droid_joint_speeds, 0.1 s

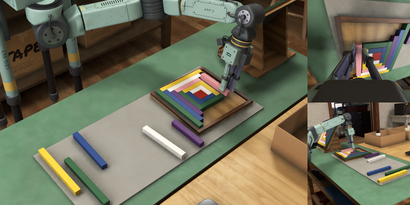R joints -70 95 80 62 -105 -104 7, 722 344 856, -1 -26 -97, -4 -96 26, 17. Torso joints 568. Base. Camera 1419 -580 1769, -57 50 -66, 66 75 0

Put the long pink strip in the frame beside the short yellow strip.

[-0.04, -0.04, 0.00, 0.04, 0.03, 0.02, 0.01, 0.90, 0.000, 0.000, 0.000, 0.00]
